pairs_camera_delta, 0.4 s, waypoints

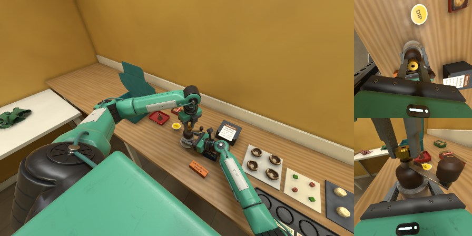R 61 112 784, -79 -21 57, 58 -57 58, 73. L 65 52 721, 0 71 71, 86 -36 35, 29. Base. Head 37 44. Camera 687, 0 -71 -70

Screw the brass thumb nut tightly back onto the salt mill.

R: position x=+0 y=-1 z=-1 rotation rx=+0.3 ry=-0.1 rz=+0.0 grip=-8 | L: position x=+0 y=+0 z=+0 rotation rx=+0.1 ry=+37.4 rz=+37.1 grip=-8 | base forward=+0 left=+0 turn_left=+0.0
